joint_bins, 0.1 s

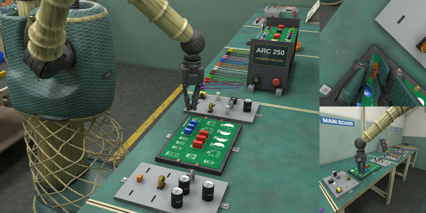R joints 147 15 31 116 -38 -47 106, 637 -69 64, 0 1 -100, 84 54 0, 11. Torso joints 454. Base. Camera 1155 -1192 639, -45 78 -43, 87 50 0

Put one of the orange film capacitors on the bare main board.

125 141 128 127 116 121 97 1 128 128 128 128
